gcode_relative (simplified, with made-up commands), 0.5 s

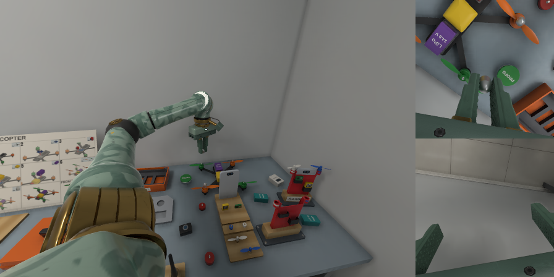R 399 -380 136, 0 0 -100, 0 100 0, 110. L 410 556 178, 0 -1 -100, -99 -15 1, 15. Base. Head 60 26. Camera 159 79 500, 45 78 -44, 86 -50 0

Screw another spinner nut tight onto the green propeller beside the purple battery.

T2 G91 G1 X0.0 Y0.0 Z0.0 A0.0 B0.0 C0.0 S0.0
M100 (base) 11.5 -4.7 -2.4
